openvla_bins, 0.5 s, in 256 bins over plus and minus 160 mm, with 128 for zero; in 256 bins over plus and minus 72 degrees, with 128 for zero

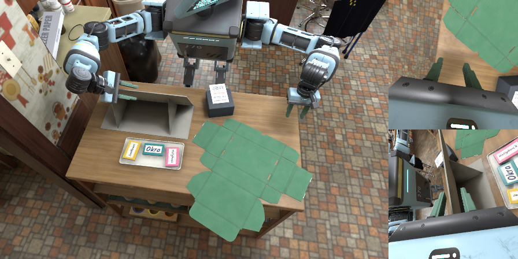R -240 -146 998, 74 10 67, -12 99 -1, 36. L 421 -62 1055, -1 66 75, -99 -12 9, 48. Base. Camera 1879, -2 -52 -86

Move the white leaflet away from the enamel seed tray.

128 128 128 128 128 128 0 128 128 128 128 128 128 112 128 128 128
